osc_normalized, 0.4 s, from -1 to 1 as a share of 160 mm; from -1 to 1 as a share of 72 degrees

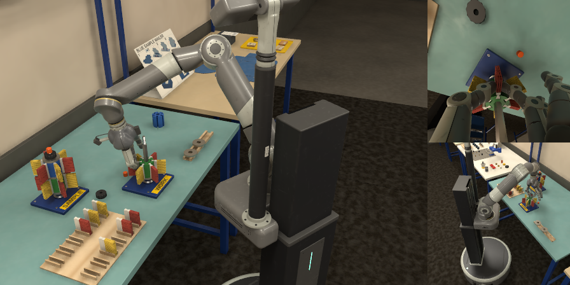R 465 313 108, 2 -24 -97, 90 -42 12, 4, tips 0 -15 175, 30 95 176, 0 12 177, -30 95 176. Base. Camera -800 831 986, 70 -49 -51, -58 -82 -1

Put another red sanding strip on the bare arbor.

[-0.001, 0.001, 0.004, 0.000, 0.000, -0.006, 0.84, 0.000, -0.093, 0.030, 0.000, 0.003, -0.006, 0.000, 0.125, 0.047, 0.000, 0.000, 0.000, 0.000, 0.000, 0.000]
